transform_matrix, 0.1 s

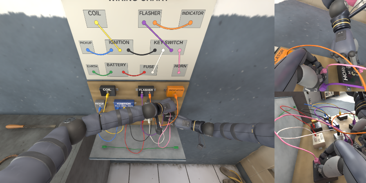R 588 -227 113, 65 34 -68, -1 90 44, 0, tips 17 39 124, 15 61 127, 6 46 63, -11 43 56, -22 42 51. L 602 -198 231, 63 -22 -75, -8 93 -35, 0, tips 16 -36 124, 17 -56 125, 7 -45 63, -10 -43 56, -22 -42 51. Base. Head 0 39. Camera 131 -1 742, 78 -1 -62, -1 -100 0
right matrix: -0.763 -0.007 0.646 0.588 0.281 0.897 0.342 -0.227 -0.582 0.442 -0.682 0.113; gripper: 0.000; thumb: 0.017 0.039 0.124; index: 0.015 0.061 0.127; middle: 0.006 0.046 0.063; ring: -0.011 0.043 0.056; little: -0.022 0.042 0.051
left matrix: -0.774 -0.082 0.628 0.602 -0.278 0.935 -0.221 -0.198 -0.569 -0.346 -0.746 0.231; gripper: 0.000; thumb: 0.016 -0.036 0.124; index: 0.017 -0.056 0.125; middle: 0.007 -0.045 0.063; ring: -0.010 -0.043 0.056; little: -0.022 -0.042 0.051
base: 0.000 0.000 0.000
head: -0.008 0.672

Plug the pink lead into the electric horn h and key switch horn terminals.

right matrix: -0.765 -0.006 0.644 0.594 0.280 0.897 0.341 -0.227 -0.580 0.442 -0.685 0.111; thumb: 0.018 0.056 0.117; index: 0.018 0.042 0.120; ring: -0.011 0.043 0.055; little: -0.021 0.042 0.051
left matrix: -0.767 -0.092 0.634 0.614 -0.284 0.936 -0.208 -0.193 -0.575 -0.339 -0.745 0.227; thumb: 0.019 -0.065 0.110; index: 0.021 -0.028 0.110; little: -0.021 -0.042 0.052
